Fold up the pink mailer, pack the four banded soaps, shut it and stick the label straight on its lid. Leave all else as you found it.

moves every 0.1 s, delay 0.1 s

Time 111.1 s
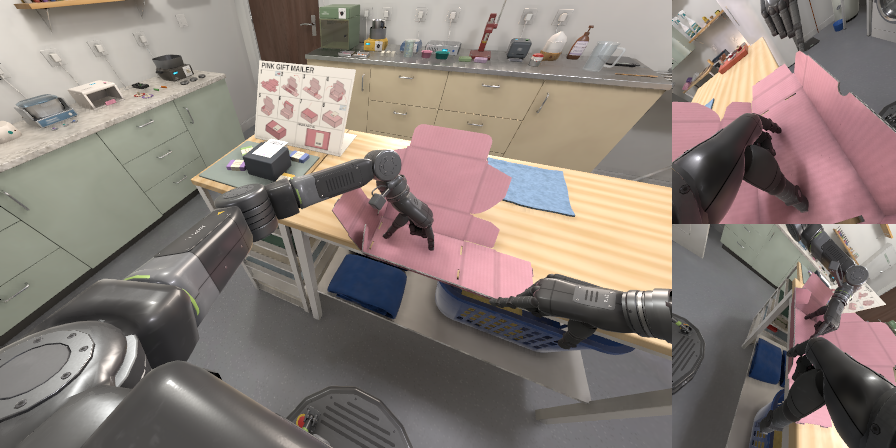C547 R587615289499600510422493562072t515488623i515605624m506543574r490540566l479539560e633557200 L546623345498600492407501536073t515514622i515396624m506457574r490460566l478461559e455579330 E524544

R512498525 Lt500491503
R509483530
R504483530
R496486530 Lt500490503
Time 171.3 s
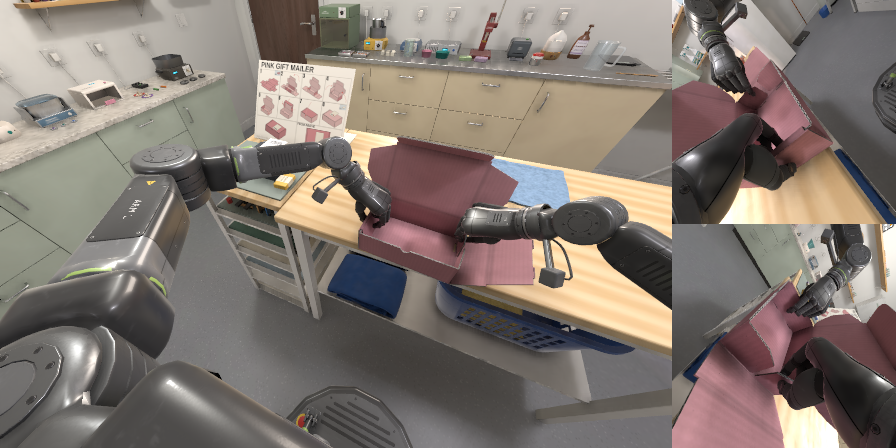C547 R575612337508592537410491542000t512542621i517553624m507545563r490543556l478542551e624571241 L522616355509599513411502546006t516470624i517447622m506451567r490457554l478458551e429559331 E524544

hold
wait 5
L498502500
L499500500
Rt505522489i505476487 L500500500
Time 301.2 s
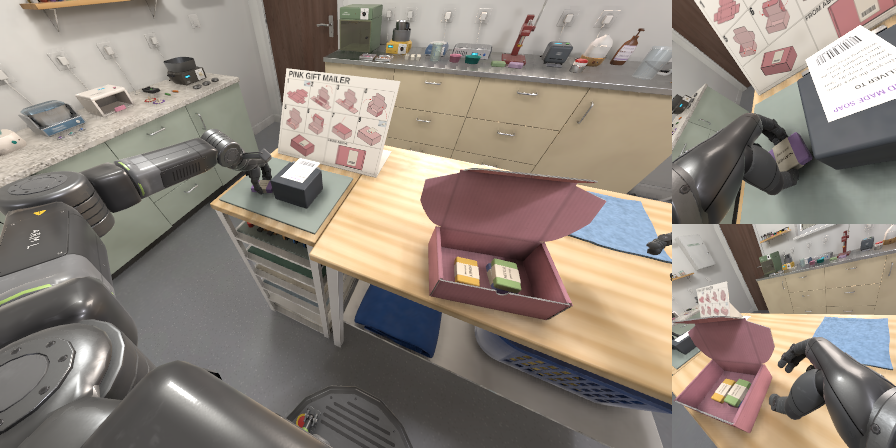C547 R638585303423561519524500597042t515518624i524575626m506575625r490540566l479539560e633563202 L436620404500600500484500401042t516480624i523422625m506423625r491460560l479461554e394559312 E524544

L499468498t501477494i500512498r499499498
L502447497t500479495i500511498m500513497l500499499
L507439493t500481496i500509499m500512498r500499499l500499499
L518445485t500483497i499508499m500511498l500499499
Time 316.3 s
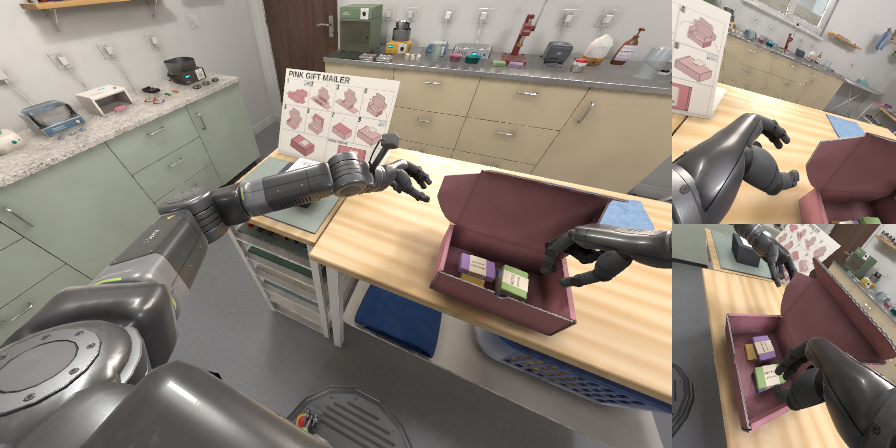C547 R597595304487599494469502595013t515533625i523561626m506561625r490540566l479539559e633562210 L552592360582553480476500403042t515482624i524424626m506425625r491460566l478461560e430579327 E524544

R480508518497519490500
R482512520496518491500
R490525523491513493500
R498538525487508495500
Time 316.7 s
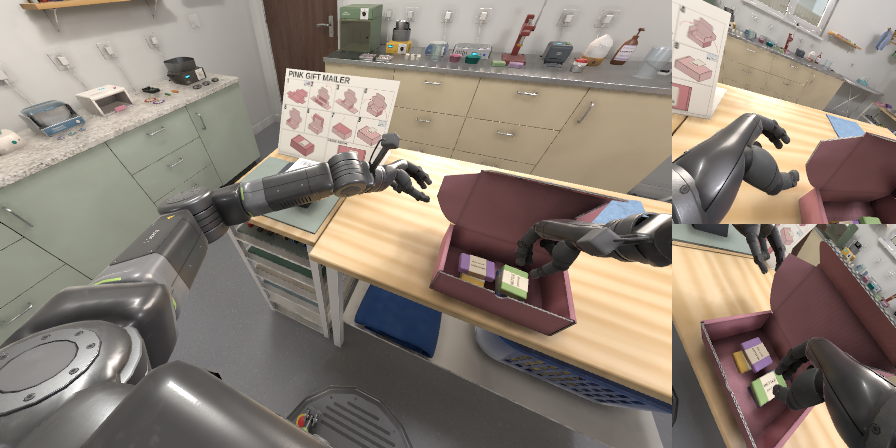C547 R591600311498600492493508599013t515533625i523561626m506561625r490540566l479539560e632563221 L552592360582553480476500403042t515482624i524424626m506425625r491460566l478461560e430579327 E524544

R503541518488503497500
R502533509
R501519501l501499500
R500508498500500500500
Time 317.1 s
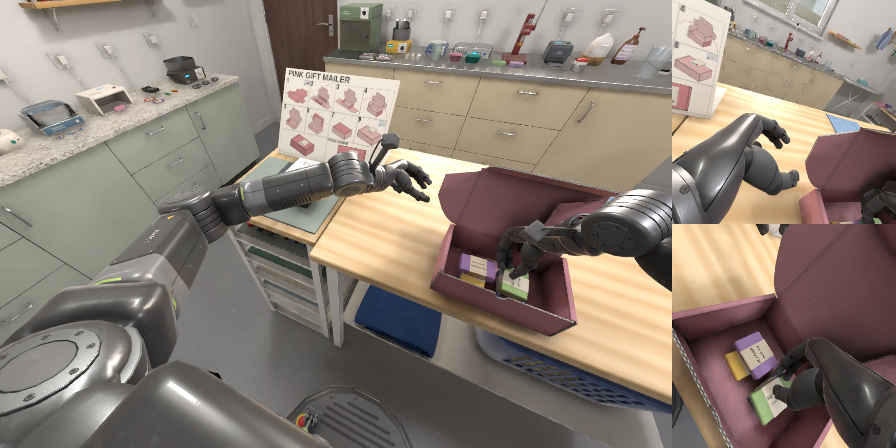C547 R592613317501598480498520598011t515533625i523561626m506558623r490540566l479540560e628567232 L552592360582553480476500403042t515482624i524424626m506425625r491460566l478461560e430579326 E524544

Rm501505503
Rm501506504
Rm501507505
Rm501509505
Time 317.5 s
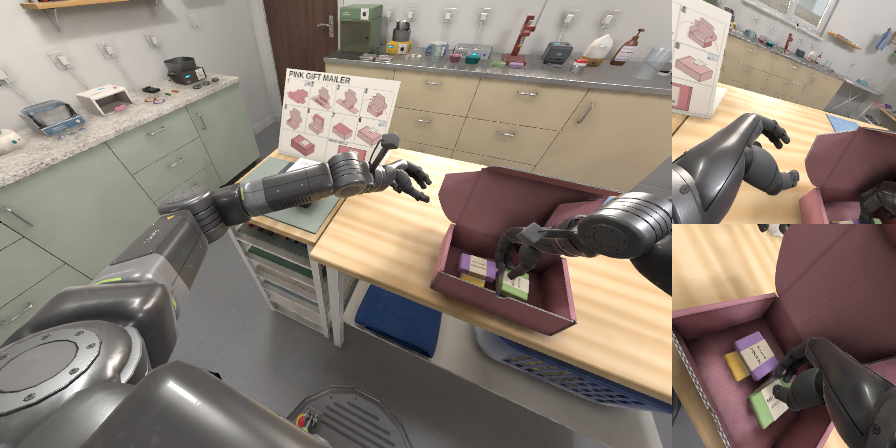C547 R592613317501598480499520598010t515533625i523561626m506556622r490540567l479539560e628568233 L552592360582553480476500403042t515482624i524424626m506425625r491460566l478461560e431579327 E524544

Rm501510506
Rm501512506l500500499 L501498499
Rm501513507
R500505497m501514507l499501499 L501499499
Rm501515507
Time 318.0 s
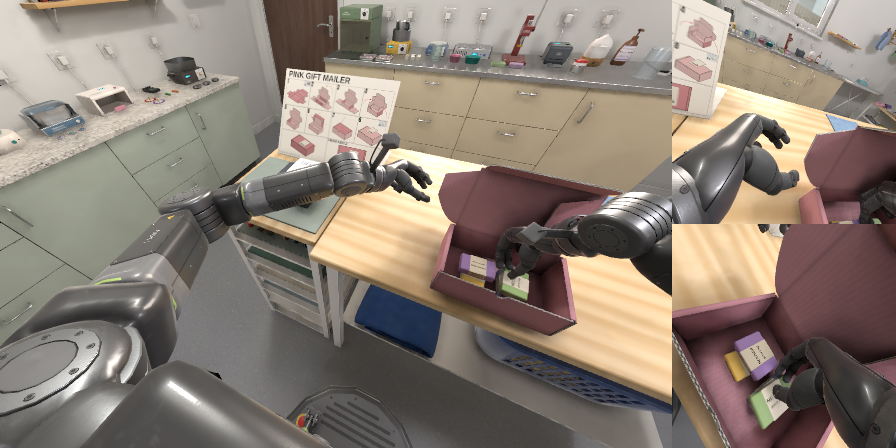C547 R592613317501598480499520598010t515533625i523561626m506556622r490540567l479539559e628568233 L552592360582553480476500403042t515482624i524424626m506425625r491460566l478461560e431579327 E524544

Rm501516507
Rm501517507l500500501
Rm501518508 L498499491e496498499
Rm501519508 L494499474
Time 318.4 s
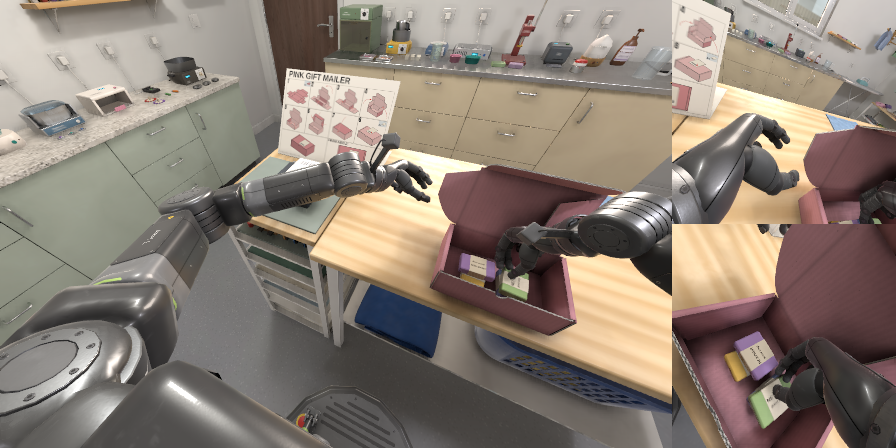C547 R592613317501598480499520598011t515533625i523561626m506556623r490540567l478539559e628568233 L552592360582553480476500403042t515482624i524424626m506425625r491460566l478461560e431579327 E524544

Rm501520508 L493500464
Rm501520508l501500500 L497501464
Rm501521508 L503501471
Rm501522507 L510501476
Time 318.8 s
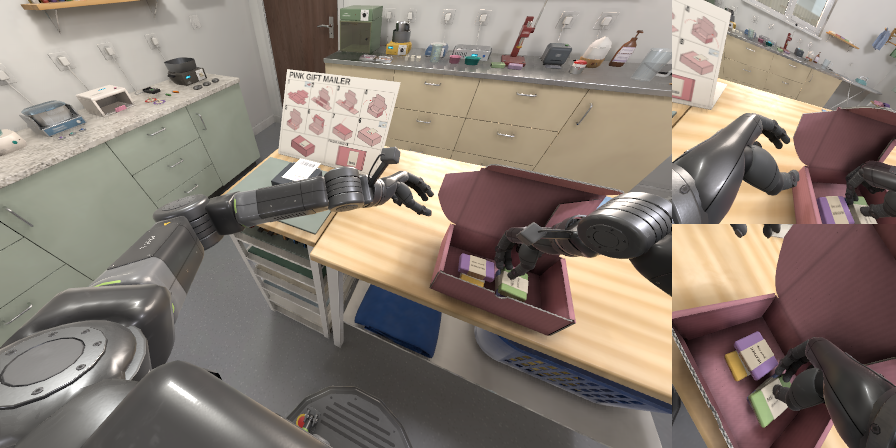C547 R592613317501598481499519598011t515533625i523561626m506557624r490540567l479539560e628568233 L551592348582553480476500403042t515482624i524424626m506425625r491460566l478461560e428581325 E524544

Rl500499500 L515501480
Rm502523507 L518500484
Rm502524507 L520500488e520503504
Rm502524507 L522499493e521501504
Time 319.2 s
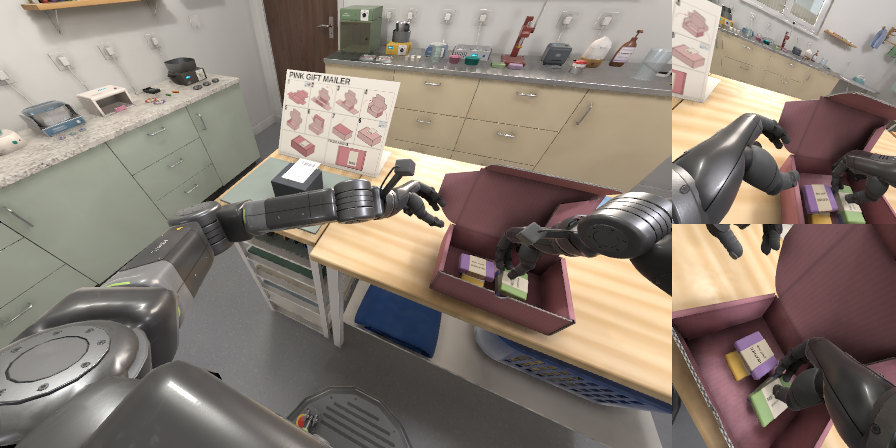C547 R592613317501598481499519598011t515533625i523561626m506558624r490540567l479539560e628568233 L556593341582553480476500403042t515482624i524424626m506425625r491460566l478461560e433585325 E524544

Rm502525507 L523498497
Rm502525507 L523498502
Rm502526507 L518499504t500494500i500506500m500505500
L513498503t500488500i500512500m500511500
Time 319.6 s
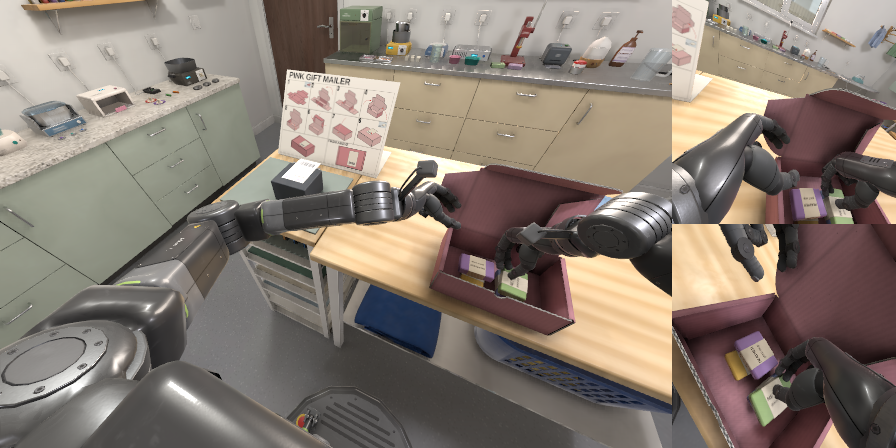C547 R592613317501598481499519598012t515533625i523561626m506558624r490540567l479539560e628568233 L564593340582553480476500403042t515482624i524424626m506425625r491460566l478461560e441586326 E524544

Rm502527507l500501500 L508498502t500488500i500513500m500512500
L506497502t500498500i500503500m500502500
L506497502t500491498i499505499m500504499r500500499l500500499
Rm502527507 L506497502t500499500i500503500m500502500r499500500l501500500
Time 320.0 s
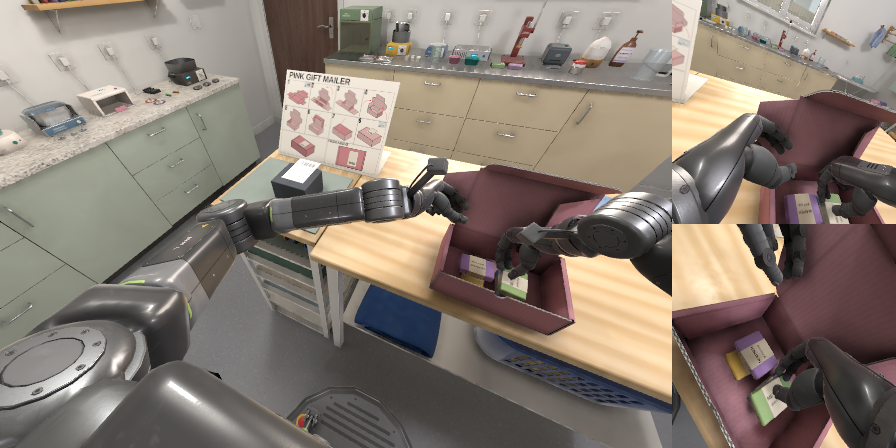C547 R592613317501598481499519598012t515533624i523561626m506559624r490540567l479539560e628568233 L567592341582553480476500403022t515472624i524435626m506434625r491460566l478461560e445586327 E524544

Rm502528507 L505498502t500497500m500504500
L503499502i500501500m500501500
Lt501486496i499507498m500506498r500500498l500500498
Rm502528507 Lt502476491i498512495m500511495r500500497
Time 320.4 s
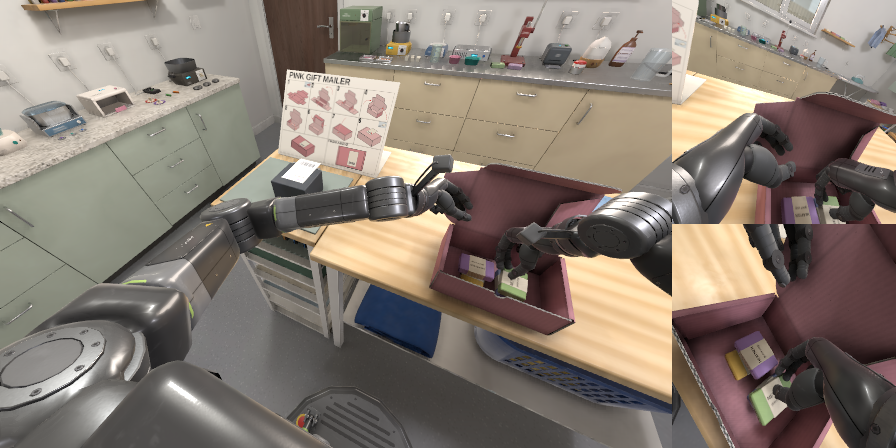C547 R592613317501598481499519598012t515533624i523561626m506559624r490540567l479539560e628568234 L569591341582553480476500403015t515468624i523439625m506438625r490460566l479461560e447585327 E524544

Rm502528507 Ll501500497
Lt499510503i501494501m500497502r500500502l500500501
Rl500499500 Li501494502m500493504r500500502
Rm501524506
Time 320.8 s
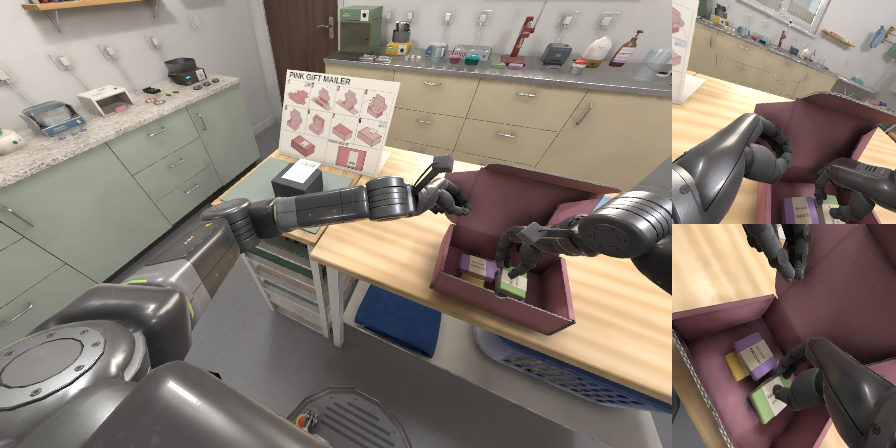C547 R592612317501598481499519598014t515533624i523561626m506563625r490540567l479539560e628568233 L569591341582553480476500403000t516458621i523443624m506444623r490460564l479461558e447585327 E524544

Lr500500501
Rm501522506
L500501502
Rm501520506
Rm501519506
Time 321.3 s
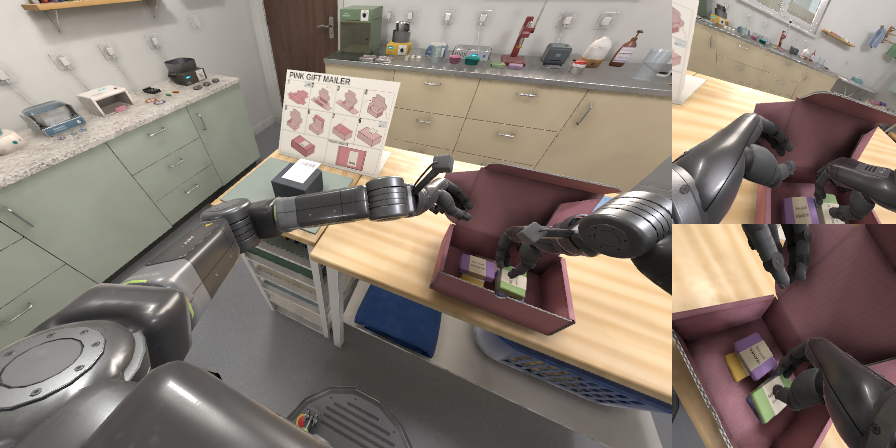C547 R592612318501598481499519598015t515533625i523561626m506564625r490540567l479539560e628568233 L569591341582553480476500403013t515467624i523440625m506439625r490460566l478461559e447585327 E524544

Rm502518506l500501500
hold
Rm502517506 Lt500498500i500501500m500503500
Rm501517506 Lt500497499m500502499
Rm501516507 Lt501487496i499505498m500506497r500500498l501500499
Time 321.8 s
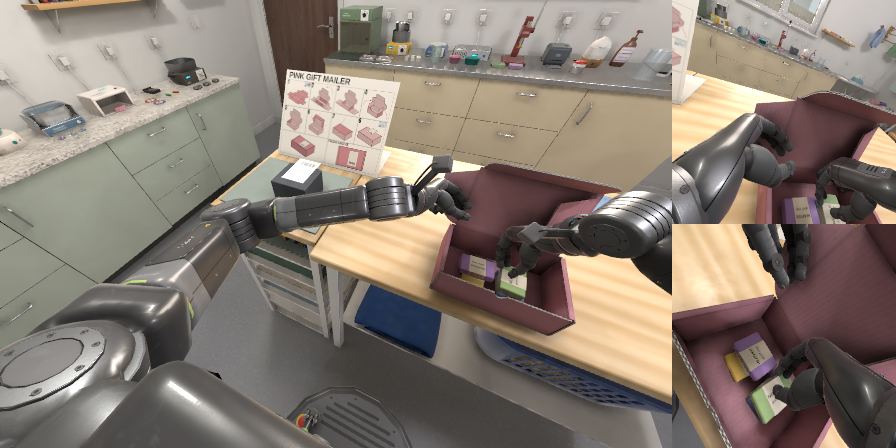C547 R592612318502598482499519598014t515533625i523561626m507564625r490540567l479539560e628568233 L569591341582553480476500403013t515467624i523440625m506439625r490460566l478461559e447585327 E524544

Rl501500500 Lt500498500i500503500m500502500r500500501l501500500
Rm501515506 Lt501492498i500503499m500504499r500500499l500500499
Lt502486494i499507498m499508497r500499498l500500498
Lt500503501i500498500m500499500r500500501l500500501
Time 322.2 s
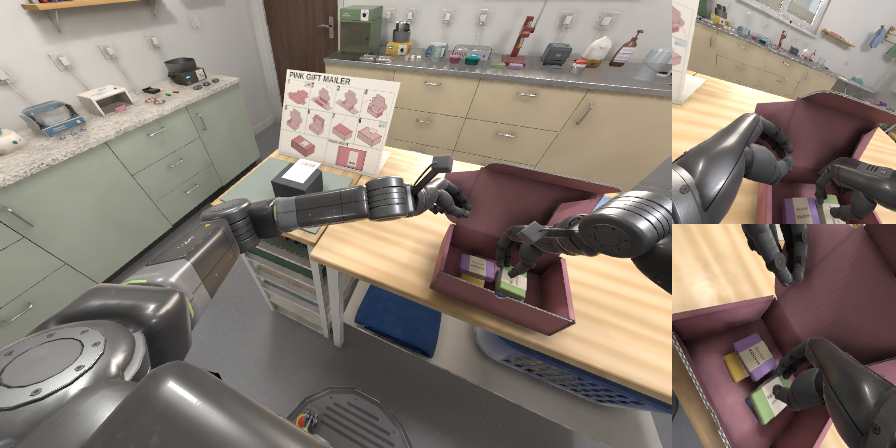C547 R592612318502598482499518598014t515533625i523561626m506562626r490540567l479539560e628568233 L569591341582553480476500403002t515461623i523443624m506444624r490460566l479461559e447585327 E524544

Rm501515506l500499500 Lt500497499i500502499m500502499r500500499l501500500
Lt499509504i501497502m501495503r500500502l500500502
Rm501514505 Lt500503501i500499501m500499501
Lt501494498i499502499m500503499r500500499l500500499
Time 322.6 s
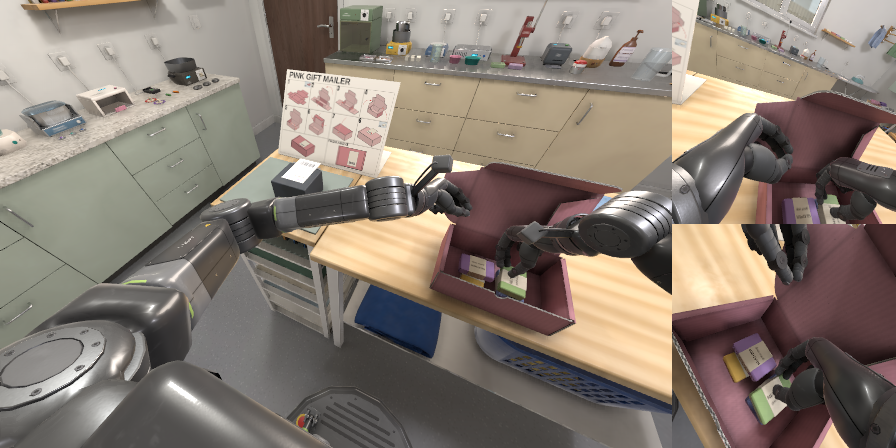C547 R592612318502598482499518598014t515533625i523561626m506562626r490540567l479539560e628568233 L569591341582553480476500403000t516457622i523445624m506446623r490460565l479461559e447585327 E524544

L501499500t500503501i500500501m500499500r500500501l501500500
Rm501514505 Li501499501m500498501
Lr500500501l500500501
Rm501513505 Lm500498501
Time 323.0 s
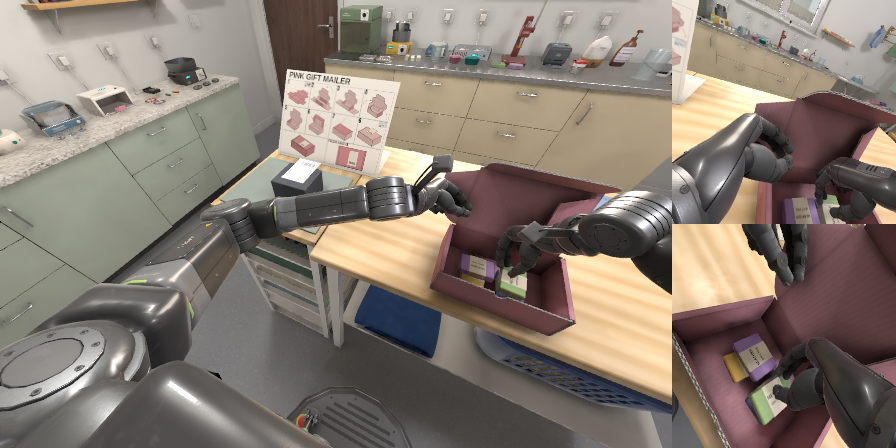C547 R592612318502598482499518598014t515533625i523561626m506562626r490540567l479539560e628568233 L569591341582553480476500403002t516460623i523443626m506444624r490460566l479461559e447585327 E524544

R500508495 L498500500t500504501i500497500m500497501
R502499493497504501500 L485500496t500509500i500492500m500491500
R504490489497509502500 L470499496500501500500t500503500i500498500m500498500
R506490485498515501500m501510504 L463495511500507500500t500506500i500494500m500494500e458482502
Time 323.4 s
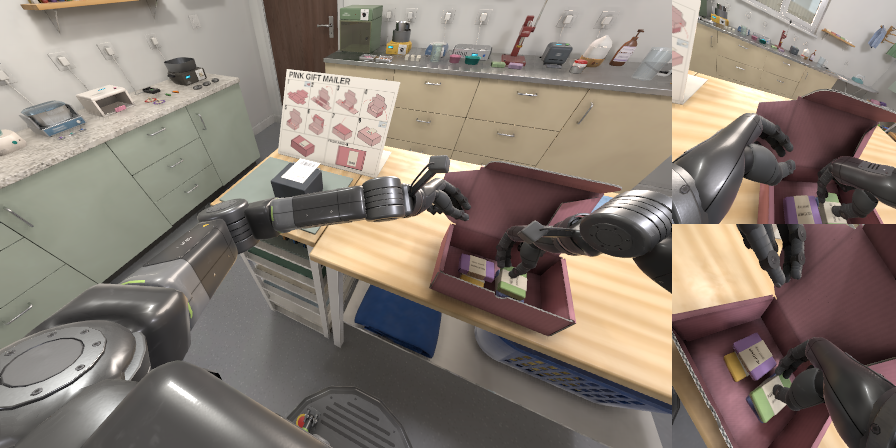C547 R592611317501598481501519598016t515533625i523561626m507566628r490540567l479539560e628568233 L566591340582553480476500403015t515468625i524438626m506438625r490460566l478461560e445585327 E524544

R507496484499518501500m500504501l500501500 L465491530500513501500t500509500i500491500m500491500
R504506488500514501500m499493497 L469487542500516500500t500513500i500487500m500487500
R502515494m499489495 L471487544500516500500i500490500m500490500e477468504
R500516497499502500500m499489496 L479489534500511499500e488484501
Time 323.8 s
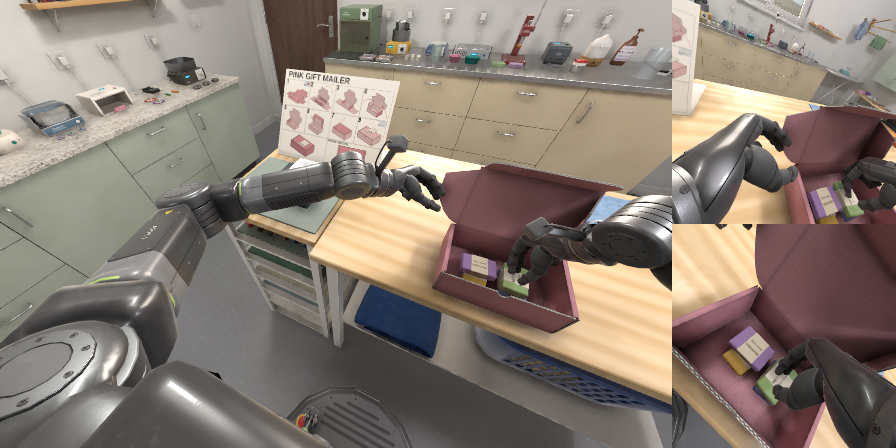C547 R594611312496598481520520596017t515533625i523561626m507569628r490540567l479539560e629567229 L553589350578554467461500408035t515478625i524428626m506428625r490460566l478461560e431576328 E524544

Rm500493498 L489493518500506499500
R499509496498500500500m500497499 L497497504
Ri501504501
Ri501506502
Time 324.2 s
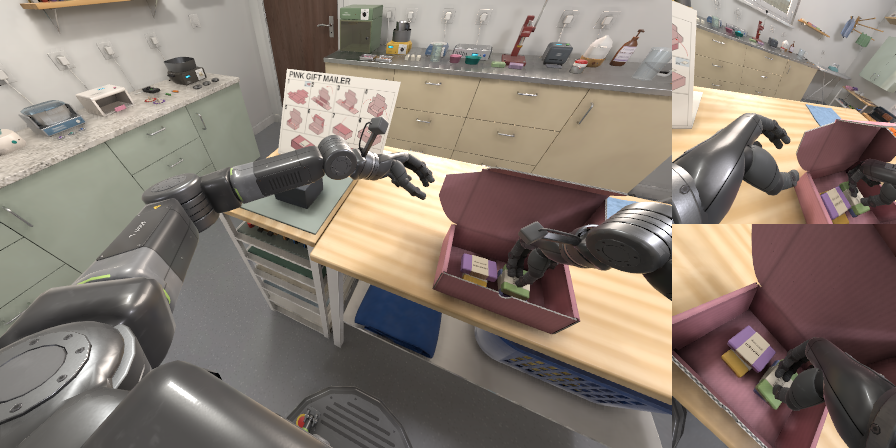C547 R595613312496598481521519596009t515533625i523555624m506558624r490540567l479540560e630568229 L549586357575553461454500411042t515482624i524425626m506425625r490460566l478461560e428572328 E524544

Ri502508503m500502502
Ri502510503m500503502 L505503508500499500500
Ri502511504m500504503 L514510525500498500500
Ri502512504m500505502 L523516539500498500500
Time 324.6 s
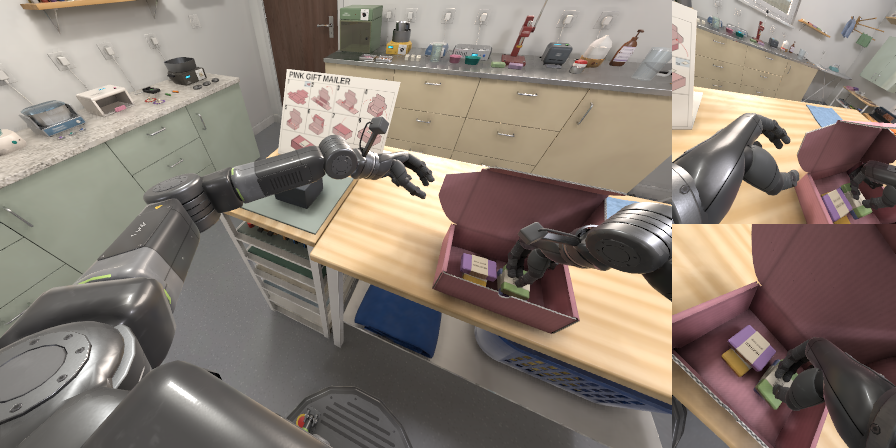C547 R595613312496598481521520596008t515533625i523555623m506558624r490540567l479540560e630568229 L550587359576553462455500411042t515482624i524425626m506425625r490460566l478461560e428572328 E524544

Ri503513504 L528520544
Ri503514504m500505503 L533518528
Ri503515504m501506503 L539513501
Ri503516504 L530503475
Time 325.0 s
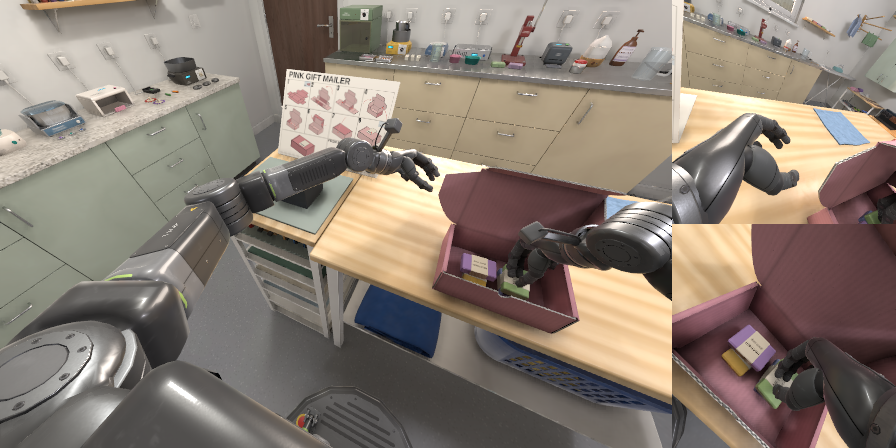C547 R595613312496598481521520596009t515533625i523555624m506558624r490540567l479540560e630568229 L561594372576553462456500410042t515482624i524425626m506425625r490460566l478461560e443576330 E524544

Ri503517504m501507503 L506494461e488492502
Ri503518504 L486490458
Ri503519504m500507503 L482493459500499500500
Ri503519504m500507503 L490498462
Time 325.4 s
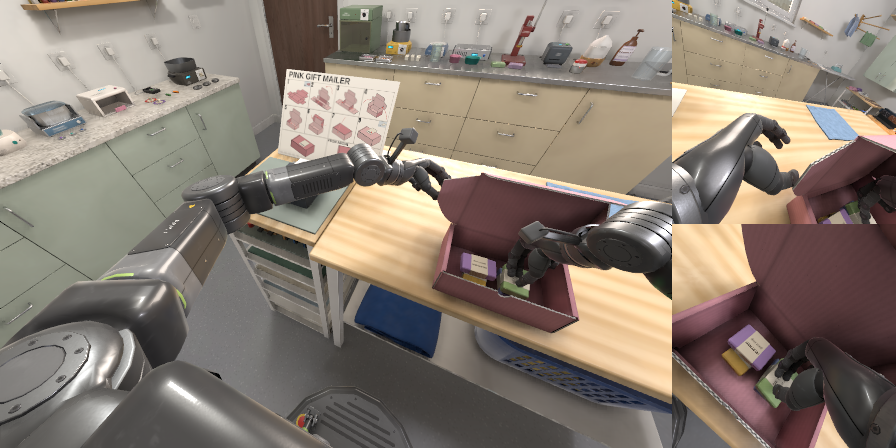C547 R595612312496598481521520596010t515533624i523557624m506559625r490540567l479540560e630568229 L563592358576553463456500410041t515481624i524425626m506425625r490460566l478461560e442574331 E524544

Ri504520504m500507503 L499501466
Ri504520503 L507501471t500503500
L514501475
Ri504520503 L519500481t502506501
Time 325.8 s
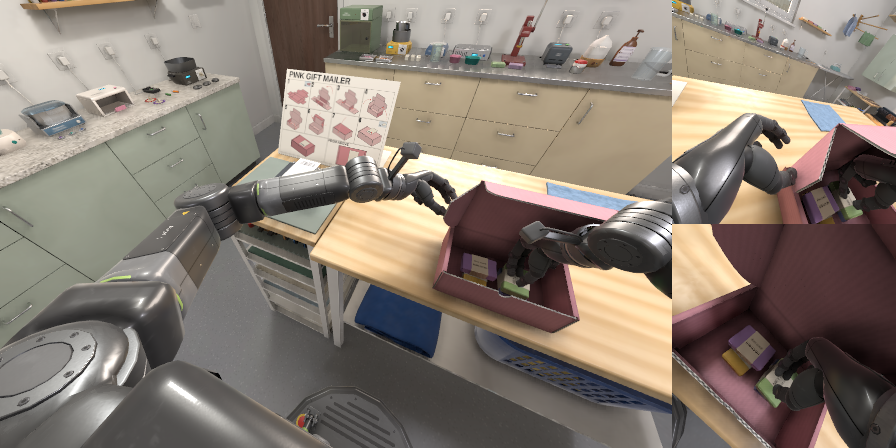C547 R595612312496598481521519596012t515533624i524559625m506561625r490540567l479540560e630568229 L563593347577553464457500410038t513478624i524425626m506425625r490460566l478461560e438578329 E524544

Rm501506502 L522500485t503507501
L523499490
L525499495t503505501
L522499499t501494500i500506500m500506500e521498502
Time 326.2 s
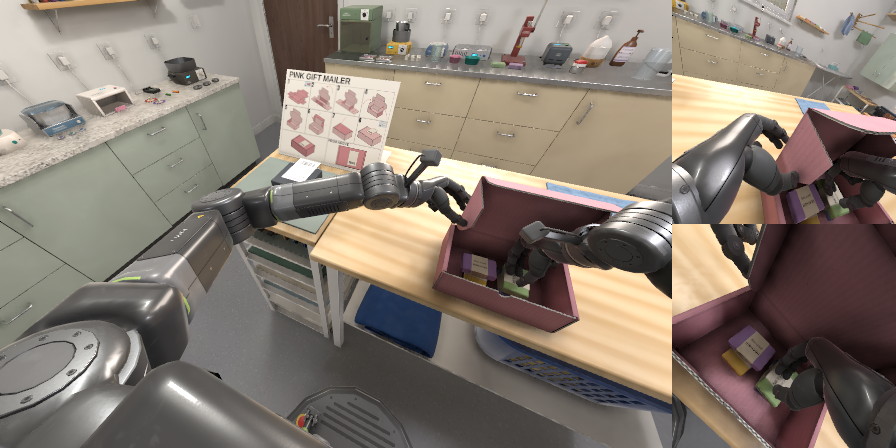C547 R595612312496598481521519596014t515533624i524561625m506562625r490540567l479540560e630568229 L570593341576553463456500410044t515484625i524425626m506425625r490460566l478461560e444580329 E524544

Ri503517503 L516498500t500487500i500512500m500512500
Rm501504502 L509498500t500497500i500513500m500512500
Ri502517503 L507498501t500497499i500500499m500500499
Rm500504502 L507497501t501493498i499499499m500497499r500500498l501500499
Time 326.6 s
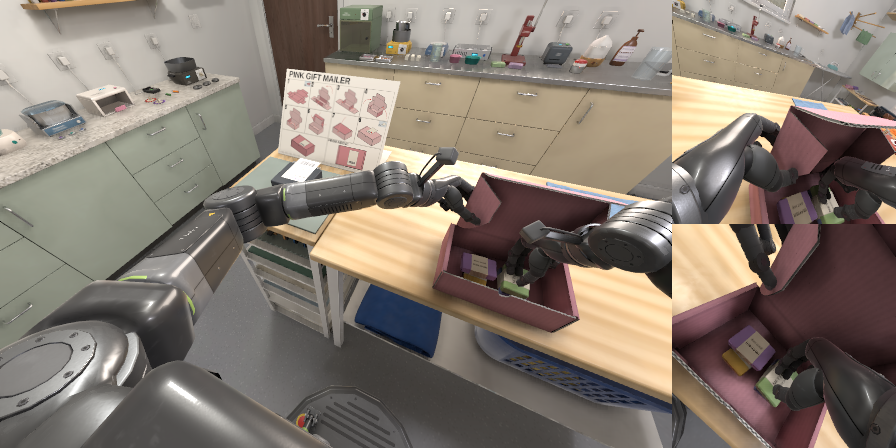C547 R595612312496598481521519596014t515533624i524561625m507562625r490540567l479540560e630568229 L575592341576553463457500410030t514480625i524434626m506435626r490460566l478461560e450580329 E524544

L507496500t502483497i499503499m500503498r500500497l501500498
Rm500503502 L506497500t503489498m500505499
Lt503494499i500507499l500499498
Ri503517504 Lt502496499i500507498m500503499r500499499
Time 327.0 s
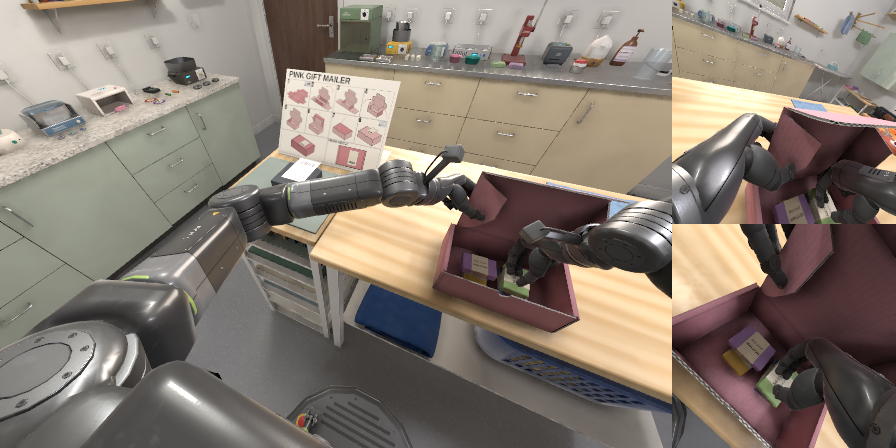C547 R595612312496598481521519596014t515533624i524561625m506562626r490540567l479540560e630568229 L578591341576553463457500410020t515471623i523435625m506436624r490460564l479461558e453579329 E524544

Ri503516504m500503502 Lt501495499m500503499r500499498l500499499
Lt501493499l500500499
Rm500502501 Lt501492499i499505499m500503500l500500499
Ri503517502 Lt502491498i499505499m500503500r500500499l500500499
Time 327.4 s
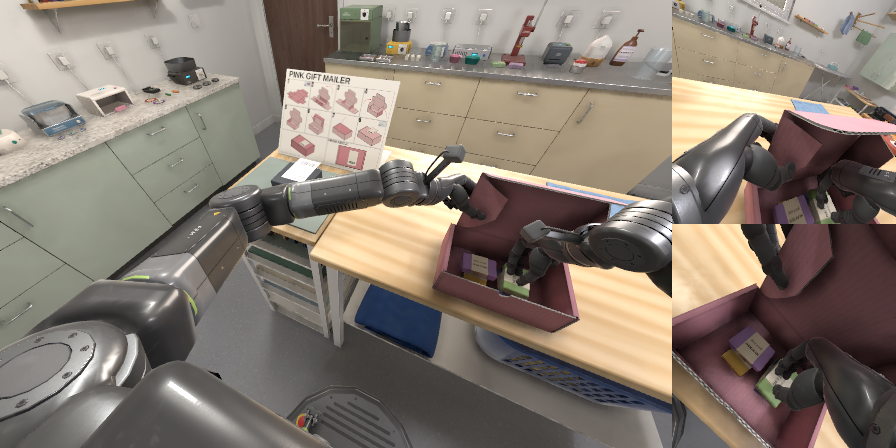C547 R594611312496598482521519596013t515533624i523561626m506562626r490540567l479540560e630568229 L578591341576553463457500410017t515469623i524437624m506438623r490459562l479460556e453579329 E524544

Lt502491498i499507499m500505499
Rm500501500 Lt501490497i499508498m500506498r500500499l500500499
Lt501490497i499508498m500506498r500499498l500500498
Lt501490497i499507498m500506498
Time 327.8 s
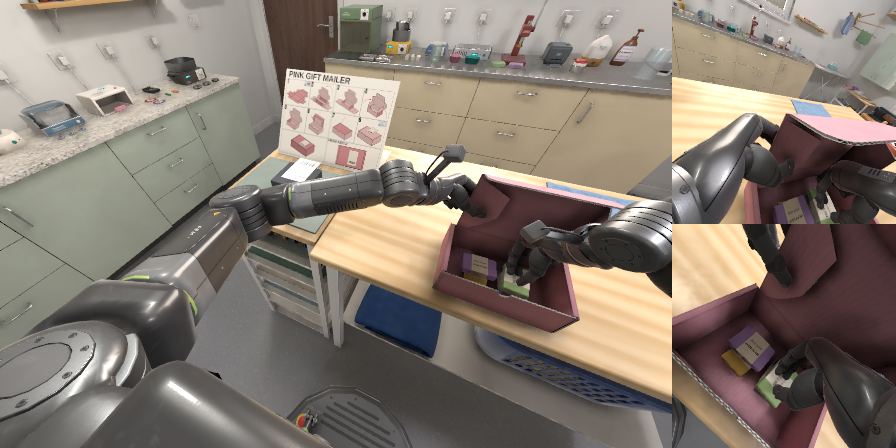C547 R594612312496598482521519596013t515533624i524560626m506562626r490540567l479540560e630568229 L578591341576553463457500410007t516464622i523442624m506442623r490459561l478460555e453579329 E524544

Rm500501500 Lt501490497i499507498m499505498r500499498l501499498
Lt500490497i499507498m499506498r500499498
Lt500488496i499508497m499507497l500499498
Ri504517502m501500500 Lt501487495i499509497r499499498
Rm500499500 Lt501486495i499509497m500508497
hold
Ri503517503 L499500499i499509497r500500499l500500499
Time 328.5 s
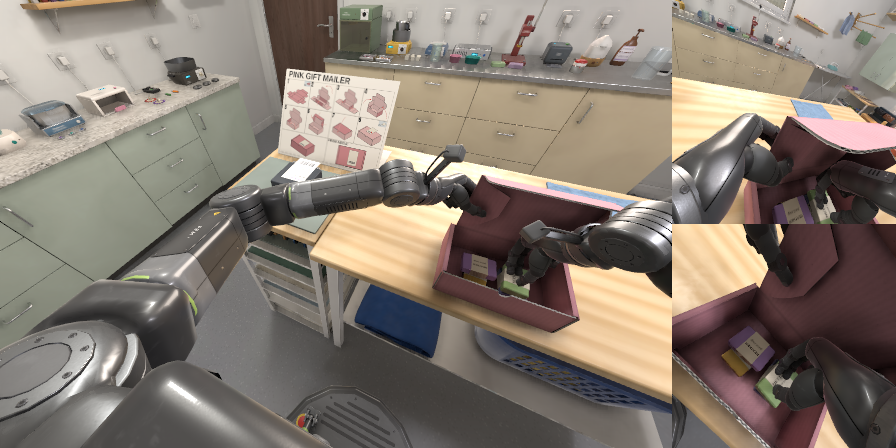C547 R594612312496598482521519596013t515533624i524561625m507562625r490540567l479540560e630568229 L578591341576553463457500410003t515462622i523444624m506444623r490457557l478459552e453579329 E524544

L499500499
Lt500488496i499508497
Lt500489496i499507497m500507497
Lt500490497i499506498m500506498
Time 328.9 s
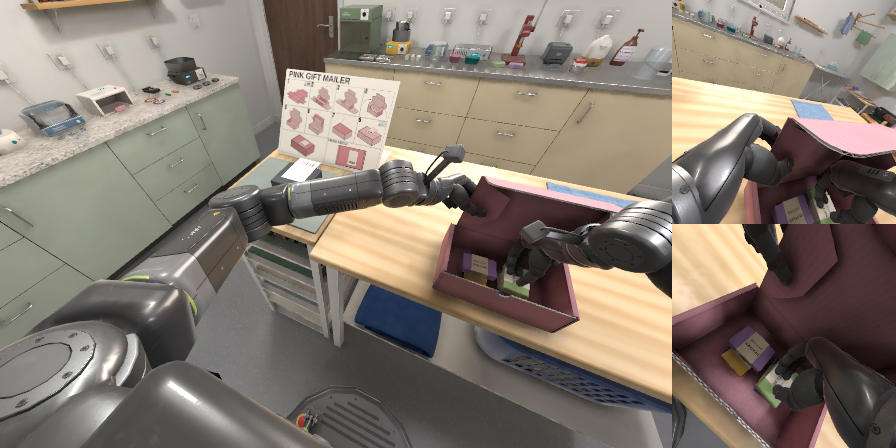C547 R595612312496598481521519596013t515533624i524561625m506561625r490540567l479540560e630568229 L578591341576553463457500410003t515462623i523444624m506444623r490457556l478459551e453579329 E524544

Lt500490497
Lt500495499i499503499m499503499
Ri502517503 Lt500500499i500500499m500500499
Lt500501500i500499500m500499500
Lt500501500i500498500m500498500
Ri503517504 Lt500502500i500498500m500498500
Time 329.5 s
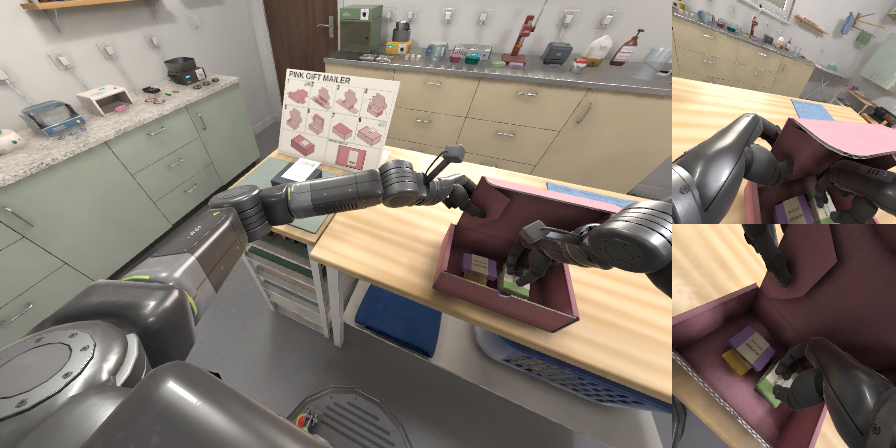C547 R594612312496598481521519596013t515533624i524561625m506561625r490540567l479540560e630568229 L578591341576553463457500410007t515464623i523443624m506443624r490457556l478459551e453579329 E524544

Lt500502500i500498500m500498500
Lt500509500i500490500m500490500r500501502l501501503
Ri503517503 Lt500511500i500489500m500488500r500502506
Lt500512501i500488500m500489501r500501505l501502506
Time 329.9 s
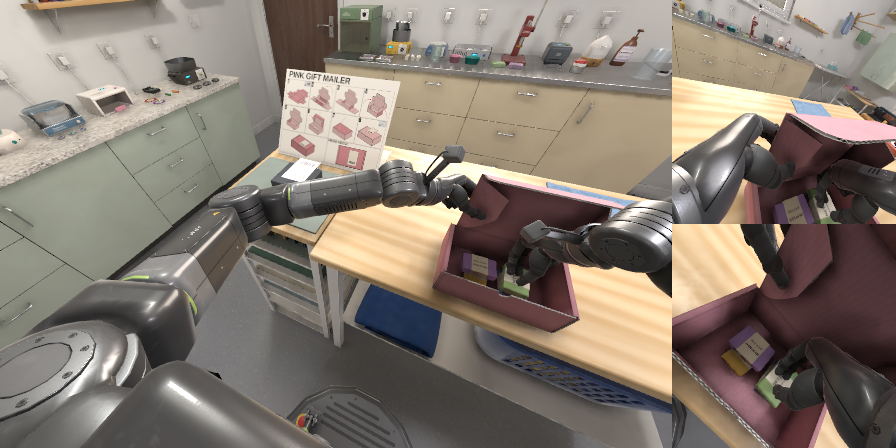C547 R595612312496598482521519596013t515533624i523561626m506561626r490540567l479540560e630568229 L578591341576553463457500410019t515471623i524436625m506436624r490458557l478459552e453579329 E524544

Lt500509501i500495501m500496501r500501503
Ri503517502 L494500501t500510501i500496501m500496501r500500502l500500503
L483500502t501510499i500497500m500496500r500500502l500500502
L471500506t501508499i500497500r500500502
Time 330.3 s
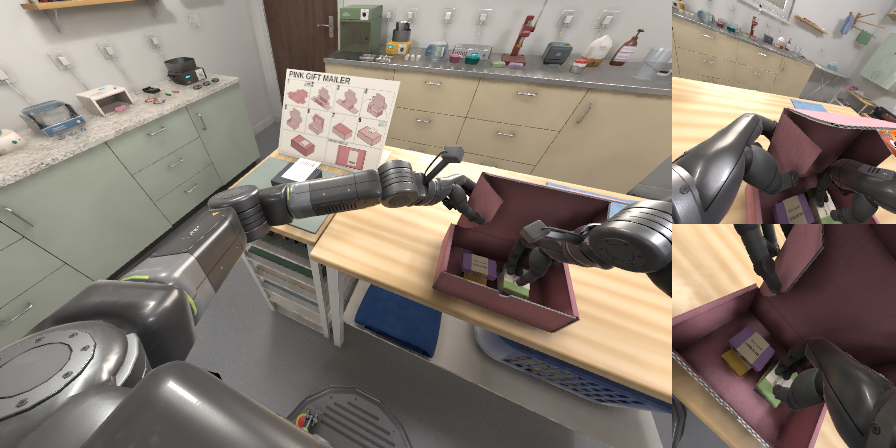C547 R594612312496598482521519596013t515533624i524561626m506561626r490540567l479540560e630568229 L576591341576553463457500410041t515483624i524427626m506428625r490459562l478461557e452579329 E524544

L463499513t500502500r500500502l500500502
R497500492e502495497 L458497520500501500500t500501500i500494500m500494500r500500502e460487500
R494481482498500500500 L455493526t500505501i500489500m500489500l501500501e458480500
R489462474t500494500i502520501m500505500 L463493524502505502500t500510500i500485500m500485500e468477500
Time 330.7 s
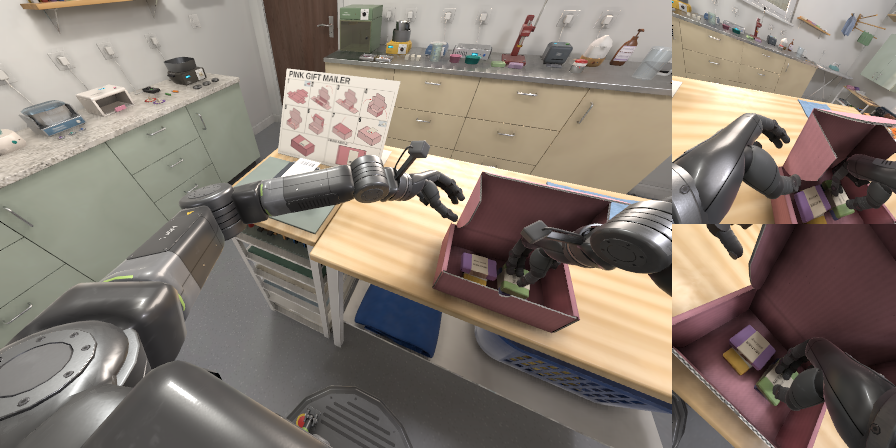C547 R594611311496598481521520596016t515533624i524567627m506561626r490540567l479540560e630567228 L562591346576553463456500410051t515488624i524422625m506422625r490459565l478461559e440578329 E524544

R484448472t500489500i500509499m500511500 L477499516504511504500t500515500i500483500m500483500r500501501e485480502
R481444473500499500500t500484500i498503498m500515500 L492505507506517505500t500515500i500482500m500482500
R481443477500497500500t500482500i498503498m500517500 L501511503506519505500t500515499m500484500
R485441487501493500500t500482500i498507499m500518500 L506511500506519505500i500494499
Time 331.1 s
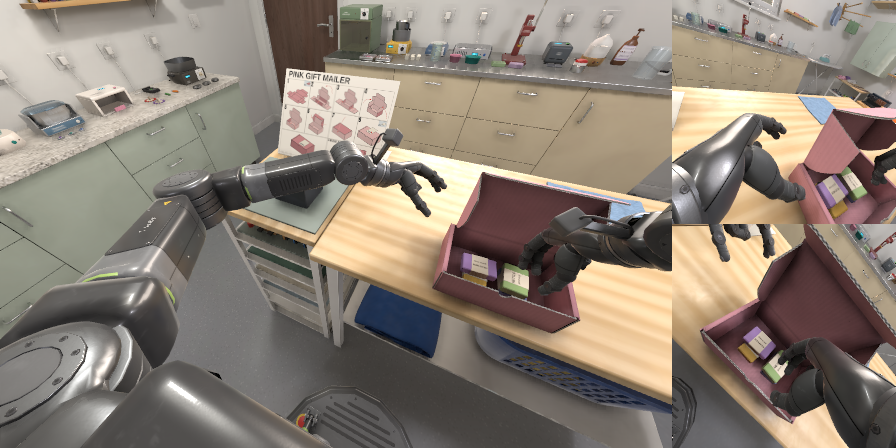C547 R589593301496598481521520596041t515521625i525581626m506573626r490540567l479540560e632560225 L554591351568559455444502417090t515505624i524399626m507401625r490460566l479461559e432571329 E524544

R489438497501490500500 L507512500506519505500i500497499
R492437504502488500500 L507512499507519505500
R493437508502487500500 L507512499507518505500
R496441514502487500500e491474523 L507512499507518506500
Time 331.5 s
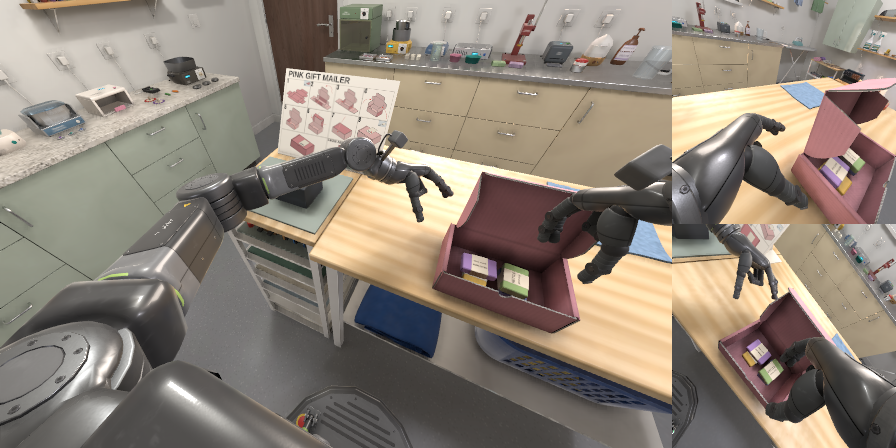C547 R585571300498598483509517598067t515506625i523588626m506588626r490540567l479540560e631552228 L556596351551566446425503434096t515512623i524396625m507394625r490460566l479461559e440573330 E524544

R501447523500490500500e488472527 L507511498507518506500
R507460536497495500500e483476535 L507512498507519506500
R514480547493502500500e479484541 L507512498506518505500
R518496555491507500500e475489544 L513516495506516505500
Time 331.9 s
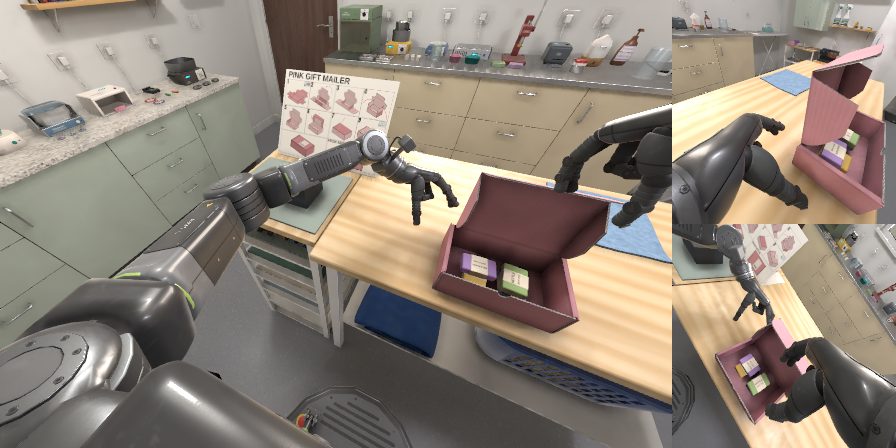C547 R586553310500598481498519598068t515506625i523588626m506589626r490540567l479540560e626542239 L558602351532575442411502454096t515512623i524395624m507394625r490460566l479461559e452574331 E524544

R521506557490510500500e472489542 L524521487505513504500
R517507546492509499500 L530524476503509502500
R510504525 L529523467
L519519469
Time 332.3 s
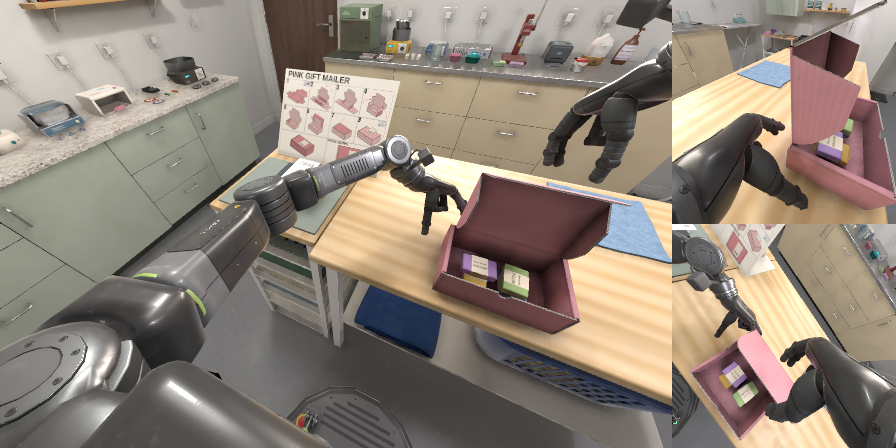C547 R593554329497595469508531595068t515506625i523588626m506589626r490540567l479540560e616537254 L567610345520578441405500469096t515512623i524395624m507394625r490460566l479461559e465574328 E524544

L510509480501500500500
hold
hold
hold
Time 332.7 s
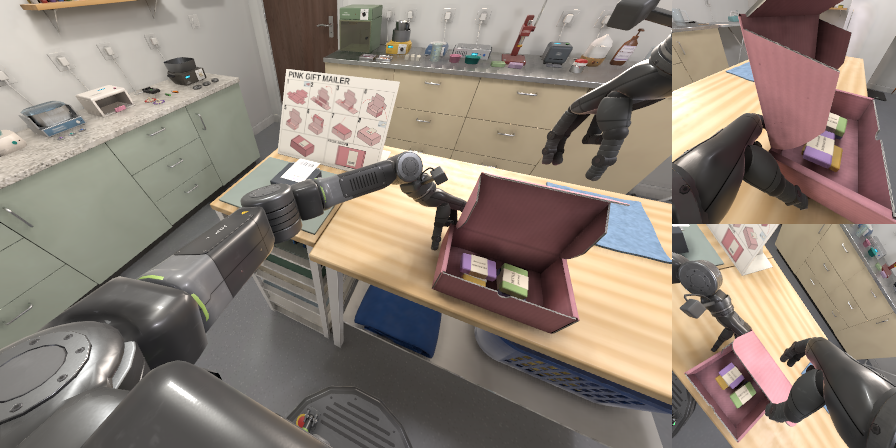C547 R593554329497595469509531595068t515506625i523588626m506589626r490540567l479540560e615537256 L571614339519579442405500469096t515512623i524395624m507394625r490460566l479461559e468577327 E524544

hold
hold
hold
L498498499
hold
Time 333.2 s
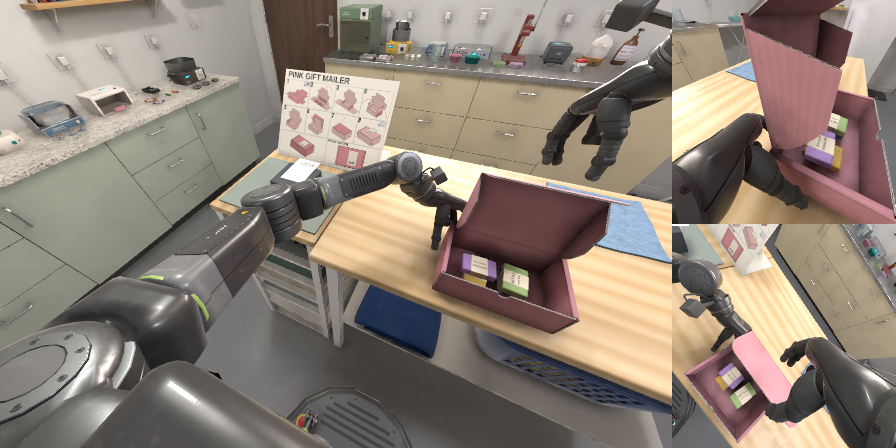C547 R593555329497595469509531595068t515506625i523588626m506589626r490540567l479540560e615537256 L571614339519579442405500469096t515512623i524395624m507394625r490460566l479461559e468577327 E524544

R498499499
hold
hold
R501504506493500501500
R503509513486500502500
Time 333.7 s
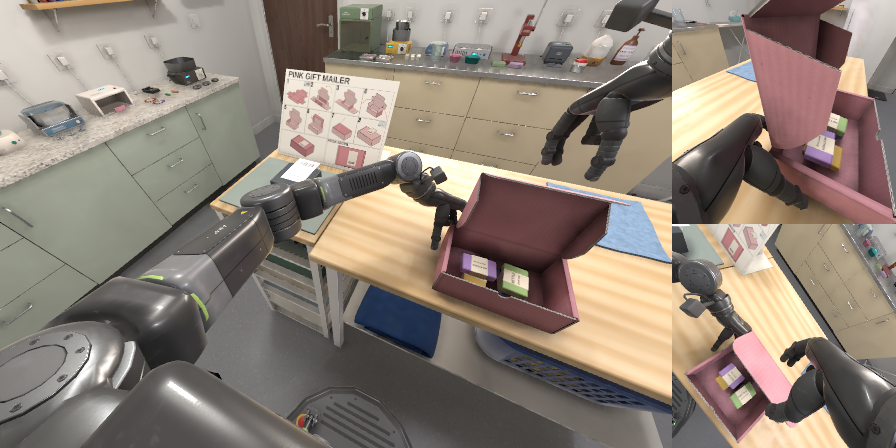C547 R593555329497595469509531595068t515506625i523588626m506589626r490540567l479540560e615537256 L571614339519579442405500469096t515512623i524395624m507394625r490460566l479461559e467577327 E524544

R504513518481500502500 L499499499
R503515517482500501500
R502523514484500501500
R501531508488500501500
